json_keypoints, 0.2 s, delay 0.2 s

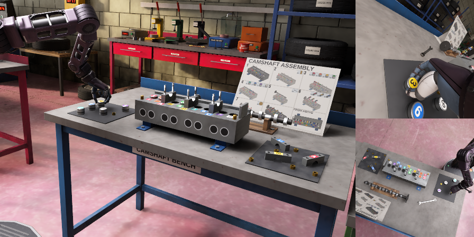R 482 -303 31, 4 4 -100, 58 -82 0, 25, tips 13 20 104, 20 57 105, 5 58 105, -9 34 53, -18 33 48. Base. Camera -775 -1160 445, 89 34 -31, 37 -93 5
{"arm": {"points": [476.8, -307.4, 150.8, 469.0, -284.7, 31.1, 495.0, -321.6, 30.9], "thumb": [13.0, 19.7, 104.2], "index": [20.3, 56.8, 105.3], "middle": [5.4, 57.8, 105.1], "ring": [-8.6, 34.2, 52.8], "little": [-17.9, 33.3, 47.7]}, "base": [0.0, 0.0, 0.000]}

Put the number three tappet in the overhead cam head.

{"arm": {"points": [479.4, -307.9, 164.5, 470.7, -294.3, 44.7, 495.9, -311.3, 44.7], "thumb": [13.9, 39.6, 98.2], "index": [18.4, 46.7, 102.4], "middle": [4.6, 46.8, 101.3], "ring": [-8.6, 34.2, 50.2], "little": [-17.6, 33.3, 45.1]}, "base": [0.0, 0.1, 0.000]}
